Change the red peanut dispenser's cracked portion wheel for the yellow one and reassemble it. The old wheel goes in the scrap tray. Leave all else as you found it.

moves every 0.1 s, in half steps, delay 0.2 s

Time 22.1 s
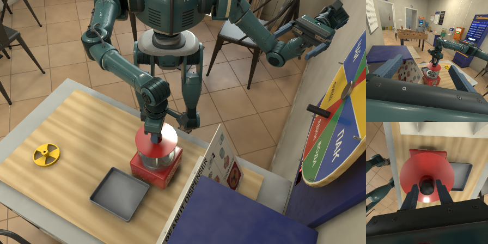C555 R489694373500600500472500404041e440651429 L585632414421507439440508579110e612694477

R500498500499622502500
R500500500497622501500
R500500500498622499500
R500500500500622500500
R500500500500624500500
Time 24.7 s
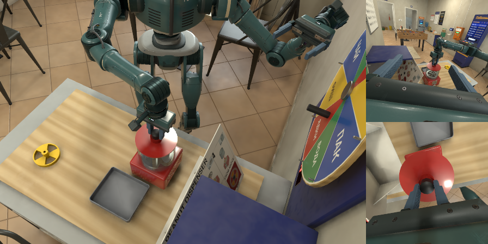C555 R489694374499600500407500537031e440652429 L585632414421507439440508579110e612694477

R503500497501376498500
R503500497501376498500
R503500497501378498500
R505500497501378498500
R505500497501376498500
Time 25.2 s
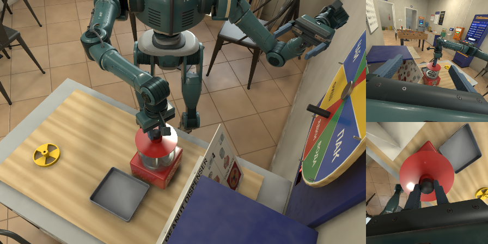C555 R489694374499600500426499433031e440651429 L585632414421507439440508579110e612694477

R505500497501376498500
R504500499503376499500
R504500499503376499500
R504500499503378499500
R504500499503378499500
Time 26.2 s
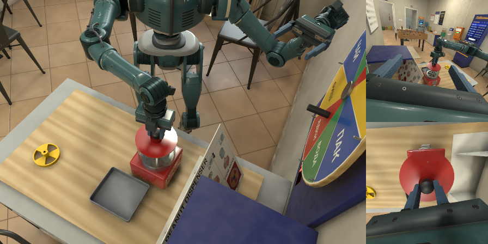C555 R489694373501600499598499483031e439651429 L585632414421507439440508579110e612694477

hold
hold
R501500503500502500511
hold
hold
hold
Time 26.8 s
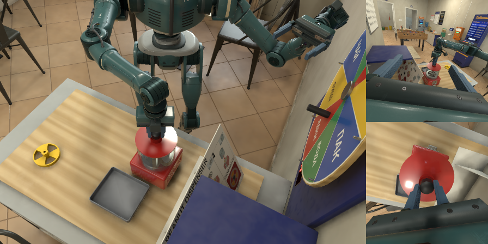C555 R489694373501600500600499504031e440651429 L585632414421507439440508579110e612694477

R504500501502500501500
hold
hold
hold
R498500499500528500500
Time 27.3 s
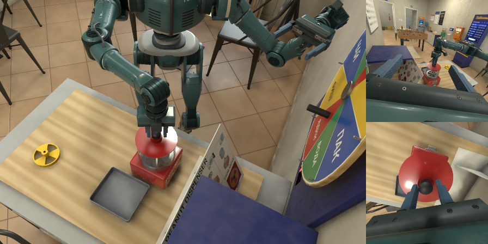C555 R490694373500600500600499505042e440651429 L585632414421507439440508579110e612694477

R498500499500574500500
R500500500499610502500
R500500500499622502500
R500500500499622502500
R500500500498622499500
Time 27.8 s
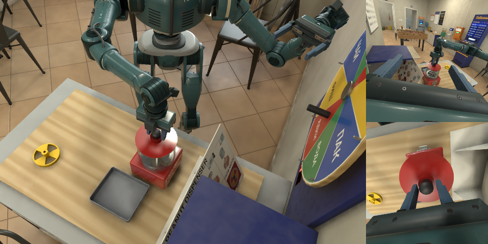C555 R489694373500600500586500450042e440651429 L585632414421507439440508579110e612694477

R500500500498622499500e496508499
R500500500500622500500
R500502500500622500500
R500500500499624502500
R499500502499624502500
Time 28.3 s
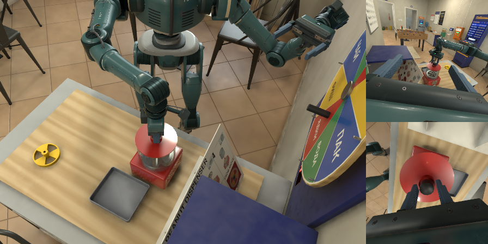C555 R489694373500600500494500400042e440652429 L585632414421507439440508579110e612694477

R500500500500622500500
R500500500500622500500
R500500500500624500500
R500500500499624502500
R500500500499622502500
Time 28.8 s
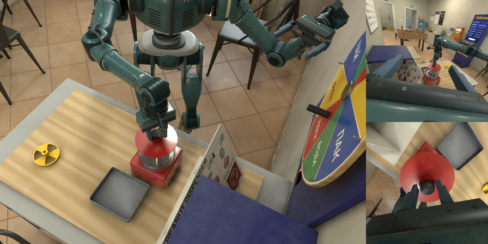C555 R489694373500600500408500462042e440652429 L585632414421507439440508579110e612694477

R500500500499622502500
R500500500500622500500
R500500500500622500500
R500500500499624502500
R500500500499624502500
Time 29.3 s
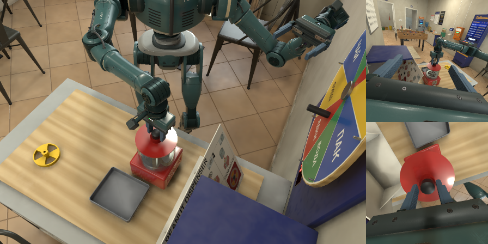C555 R489694373500600501425499566042e441652429 L585632414421507439440508579110e612694477

R500500500499622502500
R500500500500596500460
R502500501500548500460
R499500502500514500460
R500500500
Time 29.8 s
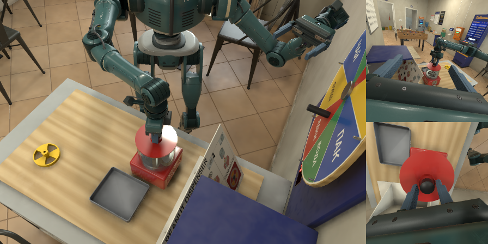C555 R489694373500600501514499599037e441652429 L585632414421507439440508579110e612694477

hold
hold
R500500500500472500500
R500500500500424500500
R500500500500390500500
R500500500501380498500
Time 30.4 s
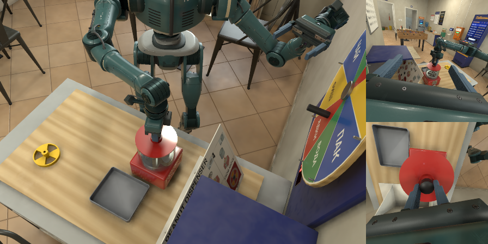C555 R489694373500600501509499600031e441652429 L585632414421507439440508579110e612694477

R501500498501378498500
R501500498501378498500
R501500498501376498500
R501500498501376498500
R501500496501378498500
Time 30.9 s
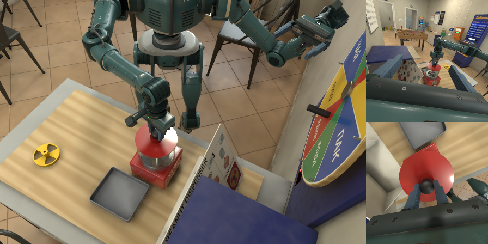C555 R489694374499600500418499557031e441652429 L585632414421507439440508579110e612694477

R501500496501378498500
R503500497501378498500
R503500497501376498500
R503500497501376498500
R505500497501376496500
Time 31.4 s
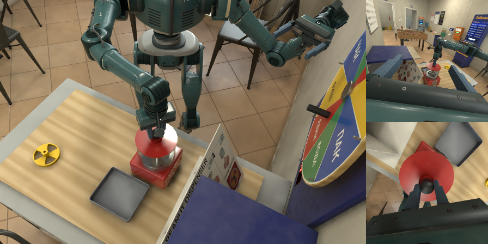C555 R489694374499600500413499451031e440651429 L585632414421507439440508579110e612694477

R505500497501378496500
R505500497503378499500
R504500499503376499500
R504500499503376499500
R504500499503376499500
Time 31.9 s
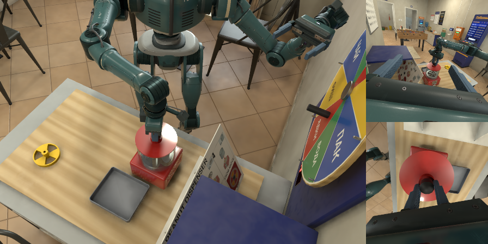C555 R489694373499600499505499400031e439651429 L585632414421507439440508579110e612694477

R504500501503378499500
R504500501503378499500
R504500501503376499500
R504500501502404501500
R504500501502450501500
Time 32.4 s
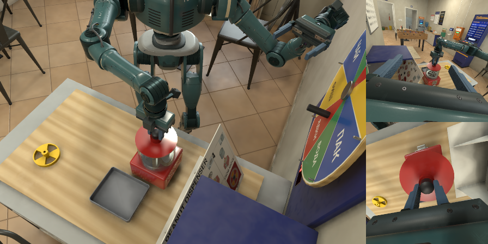C555 R489694373500600499592499461031e439651429 L585632414421507439440508579110e612694477

hold
hold
hold
R501500503500502500511
hold
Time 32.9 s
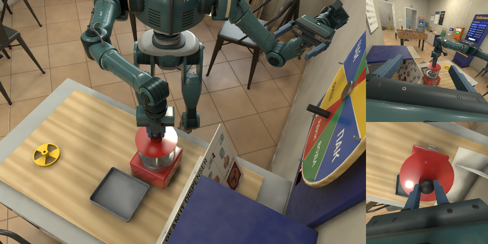C555 R489694373500600500600500505031e440650429 L585632414421507439440508579110e612694477

hold
R500500500
R500500500502526501500
R500500500500574500500
R500500500500610500500
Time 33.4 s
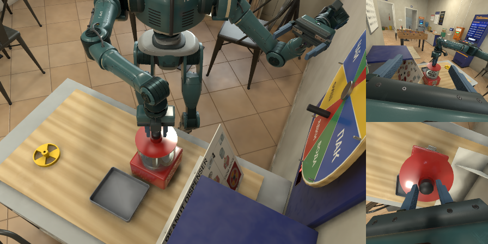C555 R489694373500600500600500502042e440650429 L585632414421507439440508579110e612694477

R498500499500622500500
R500500500500622500500
R500500500499622502500
R500500500499622502500e505508497
R500500500500622500500
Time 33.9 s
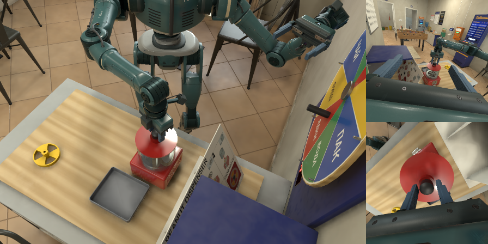C555 R489694373501600500557500418042e440650429 L585632414421507439440508579110e612694477

R500502500500622500500
R500500500499624502500
R500500500499624502500
R500500500497622501500
R500500500498622499500
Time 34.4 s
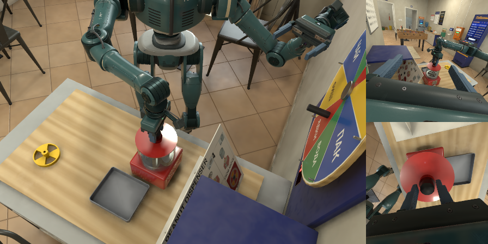C555 R489694373500600500451500413042e440652429 L585632414421507439440508579110e612694478

R500500500500622500500
R500500500500624500500
R500500500499624502500
R500500500499622502500
R500500500500622500500
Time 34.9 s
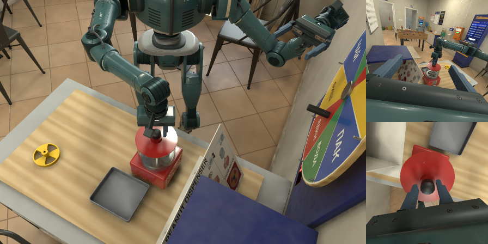C555 R489694373500600500400500506042e440652429 L585632414421507439440508579110e612694478

R500500500500622500500
R500500500500622500500
R500500500499622502500
R500500500499624502500
R500500500500596500460
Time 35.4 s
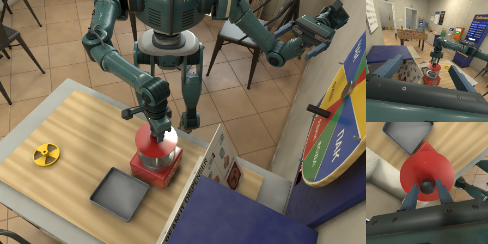C555 R489694373500600500461500592042e441652429 L585632414421507439440508579110e612694478

R500500500500548500460
R500500500500514500462
R500500500
hold
hold
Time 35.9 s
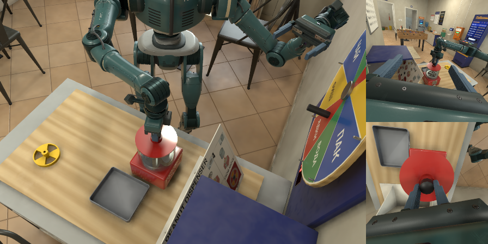C555 R489694373500600500515500599031e441652429 L585632414421507439440508579110e612694478

R500500500500472500500
R500500500500426500500
R500500500500390500500
R500498500500378500500
R501498498501378498500
R501498498501378498500
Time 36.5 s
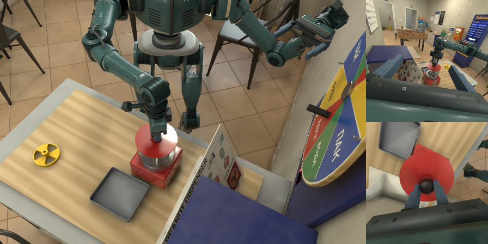C555 R489694373500600500470500595031e441652429 L585632414421507439440508579110e612694478

R501498498500378500500
R501498498500376500500
R501498496500376500500
R501498496501378498500
R503496497501378498500
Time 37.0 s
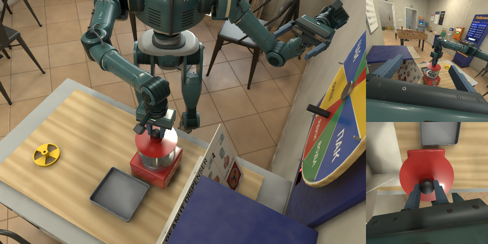C555 R489694374499600500401499515031e440652429 L585632414421507439440508579110e612694478

R503496497501378498500
R503496497501376498500
R503496497501376498500
R505496497501376498500
R505496497501378498500
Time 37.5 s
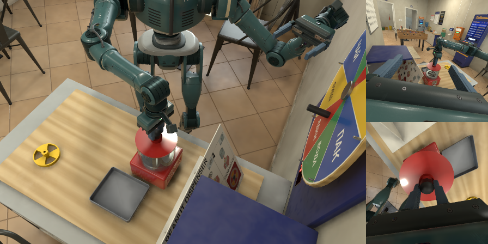C555 R489694373499600500442499418031e440651429 L585632414421507439440508579110e612694478

R504496499503378497500
R504494499503376497500
R504494499503376499500
R504494499501376498500
R504494501501376498500
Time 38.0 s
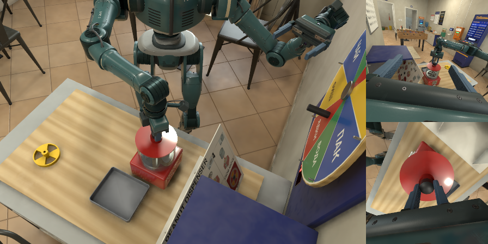C555 R489694373500600499548499412031e439651429 L585632414421507439440508579110e612694478

R504496501502378501500
R502500501500404500500
R502500501500450500500
hold
hold
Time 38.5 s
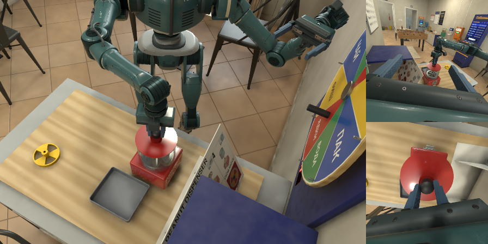C555 R489693373500600500600500498031e440650429 L585632414421507439440508579110e612694478

hold
R502480501 L480510491500500500460
R499462502500502500500 L455524483503498499460
R487460506500512500500 L429538473506496494460
R472474510500522500500 L416544466509494490461
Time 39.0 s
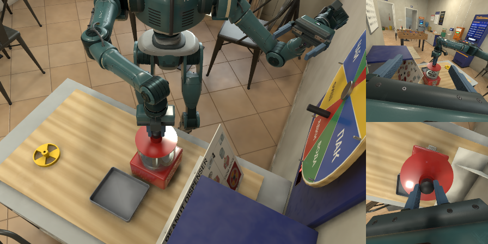C555 R489692373500600500600500504031e440649429 L584632413421507439440508579110e612694477

R455484515501534498500 L407548462513490487500e483516488
R445492520501544498500 L407552462515488486500e484508484
R439500525500548500500 L409552464518486483500e488496477
R439508525502550501500 L409552464519484481500
R439518525502550501500 L411552463521484481500
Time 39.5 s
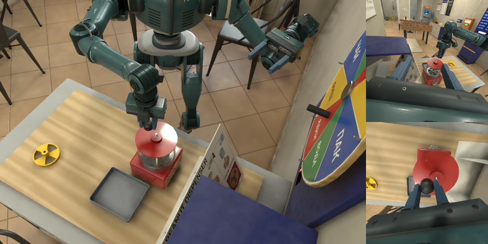C555 R481685376501600500598499481031e430647430 L562644404426519435435506576065e607699475

R440524523502550501500 L411552463523484482500
R439536525500550500500 L411552463525482483500
R439548525500550500500 L411552465525482483500e444476431
R439560525500550500500e437538526 L411552465525482483500
R440570523502550501500 L411552465525482483500
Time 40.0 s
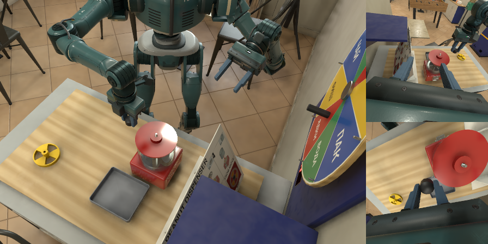C555 R465691383501600500580499439031e412651434 L538657395441544432426504567062e602694464

R440582523502548501500 L411550465526482483500
R442590523500546500500 L412550465526482485500
R449600521500542500500 L412550467525482487500
R456604517500536500500 L412550467525482487500
R466608514499528502500 L416550466525482489500
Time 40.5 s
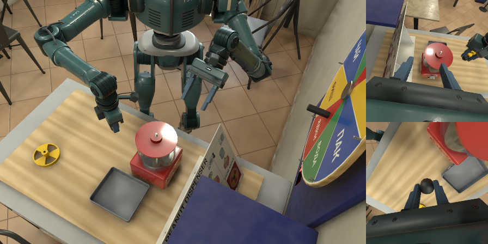C555 R449710389501600500545500411031e396662442 L514671386460567437417501555062e582687447

R473608512500520500500 L424550469522484490500
R482608509500514500500 L443542475517490493500e447468483
R490602505500510500500 L466530483509494497500
R495582503 L487516489504496499500
R497560501
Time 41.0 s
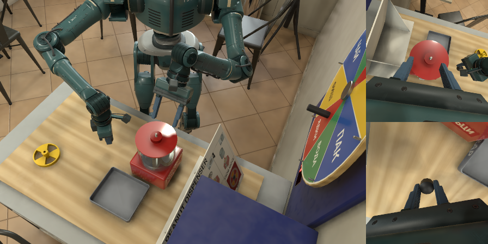C555 R441739393500600500523500403031e391673447 L493684378475582448410500543062e561680439

R500540500498500499500
R500528500
R500516500
R500504500 L500500500
hold
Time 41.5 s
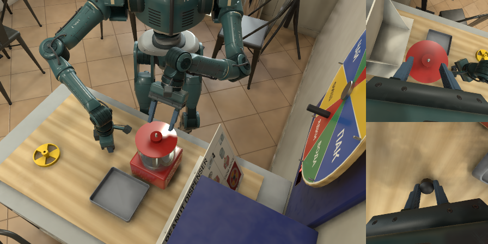C555 R440754393500600500520500402031e393679448 L491686377477583449409500542062e559679438

hold
R500502500 L492522493
R500500500500500500514 L485542489
L484554484
L487550483
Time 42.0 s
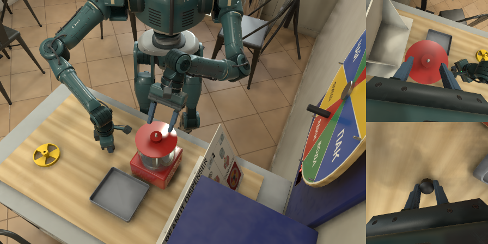C555 R440754393500600500520499402031e393679448 L490689376476583449409500542062e559679438

L490540486
R502496501 L493528489500500500460
R500482500 L498516493500500500460
R500468500 L501506498500500500460
R500466500 L500500500498500499460
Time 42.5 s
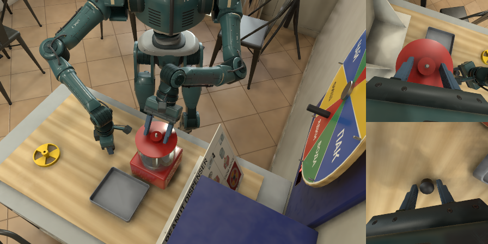C555 R440754393500600500521500402045e393679448 L487699373477583450409500542056e557683440

R500472500 L500498500500500500460
R498484499 L500500500500500500490
L500498500500500500490
R500500500 L500498500500500500490
hold
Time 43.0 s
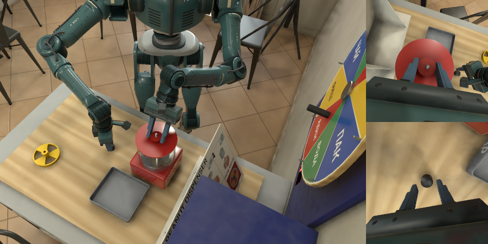C555 R440747393500600500521499402045e391676448 L487700372477583449409500542039e557683440

hold
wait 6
L499482502
L499464502
L500444500
L502436501
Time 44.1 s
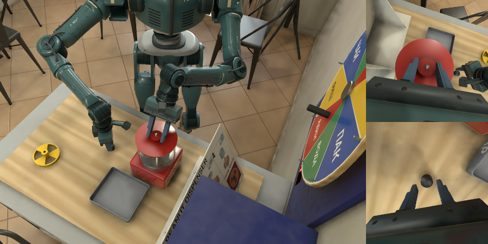C555 R440747393500600500521500402045e392676448 L487697372477583450409500542039e557683439

L505440504
R501496498500500500485 L515452507498502499500
R506478489500502500500 L539458515500504500500
R513456479498504499500 L562458524500506500500e549502505
R519432466495512496500 L580460532500510500500
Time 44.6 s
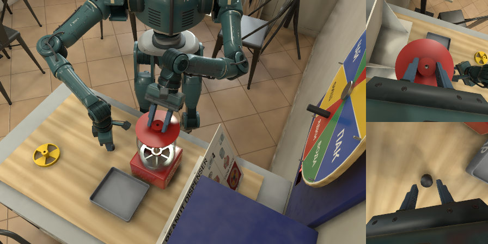C555 R440746393500600500520500402039e392676448 L489683374476583449410500543039e557675437

R522414457494518494500 L589462537500510500500
R526404454492526491500 L593460538502510501500
R528404452489532488500 L593460537502510501500e587486522
R528406452488538486500 L591460536500510500500e594468526
R530408453487542483500 L591460538500510500500e593466532
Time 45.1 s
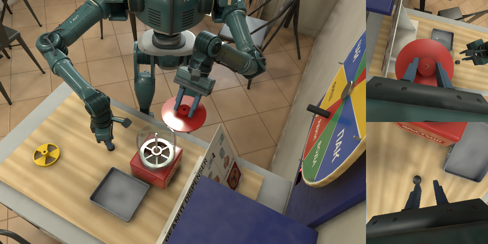C555 R446726383505600494504494400030e395670444 L511672382472583452413500550039e573675440

R534414454487544481500 L587462537502508501500e583464535
R535424457487544481500 L582464533502506501500e576468539
R540434462488542479500 L563470525500504500500e555478532
R542446467488542479500 L543480518
R545458472488542477500 L520490509
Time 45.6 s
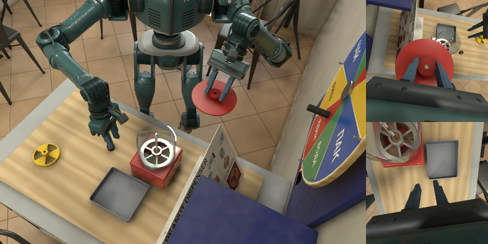C555 R454704371516596479465485408030e398663440 L534663391468583454417500556039e596667448

R550468476489542475500
R552478481490542474500
R556488484492540474500
R553494486492538474500
R550500489491536476500
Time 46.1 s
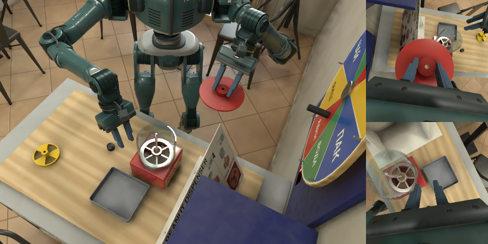C555 R467694364525589462430489429030e402662438 L537661392468583454418500557039e600666451

R538510493494526481500
R527516496496516486500
R511512497498508493500
hold
hold
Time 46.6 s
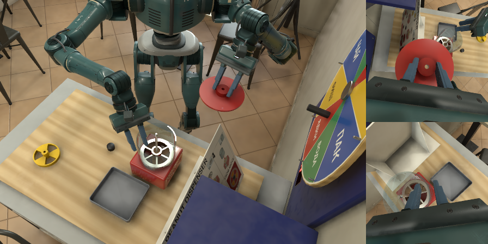C555 R477696362529582451414500448030e405666437 L537661392468583454418500557039e600666451

R500520500500500500500
R498542499
R498552499
R498546499
R500536500
